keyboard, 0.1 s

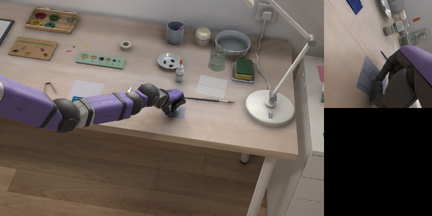R 138 1305 1339, 42 91 -2, 27 -11 96, 0, tips 17 40 103, 20 53 102, 7 34 80, -8 30 73, -17 31 65. Camera 1303, 5 69 72, 100 -7 0

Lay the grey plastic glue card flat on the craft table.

> thumb 0 -1 0 index 0 0 1 ring 0 1 1 little -1 0 0
